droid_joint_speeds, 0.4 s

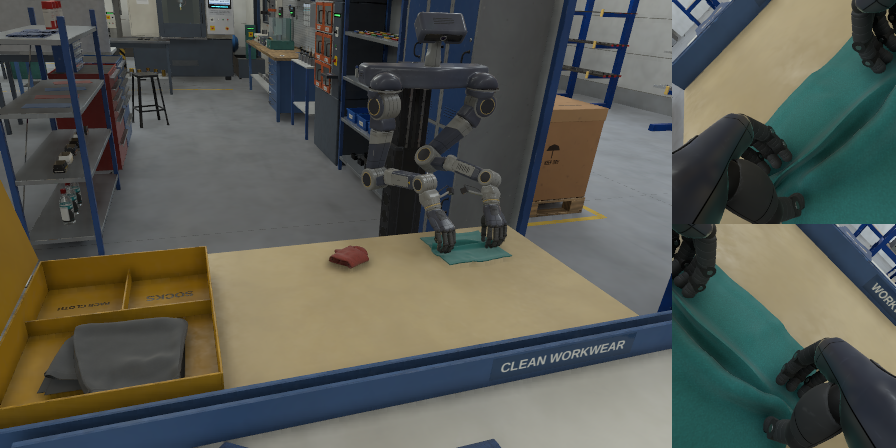R joints -20 0 5 100 0 -62 4, 451 -92 17, 0 4 -100, 98 21 1, 37, tips 14 20 125, 21 72 126, 4 72 126, -13 70 122, -27 72 109. L joints 91 -39 -73 100 -13 -57 -39, 451 85 17, 0 -3 -100, -98 20 -1, 36, tips 15 -20 124, 21 -71 125, 4 -71 125, -13 -70 122, -28 -71 110. Torso joints 630. Base. Camera 1850 -949 809, -87 28 -41, 29 96 4

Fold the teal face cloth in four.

[0.00, 0.00, 0.00, 0.00, 0.00, 0.00, 0.00, 0.60, 0.002, 0.018, -0.004, 0.000, -0.006, -0.003, 0.000, 0.000, -0.003, 0.000, -0.005, 0.000, 0.000, -0.006, 0.000, 0.00, 0.00, 0.00, 0.00, 0.00, 0.00, 0.00, 0.60, 0.003, -0.018, -0.003, 0.000, 0.005, -0.002, 0.000, 0.003, -0.003, 0.000, 0.005, 0.000, 0.000, 0.007, 0.000, 0.000, 0.000, 0.000, 0.000]
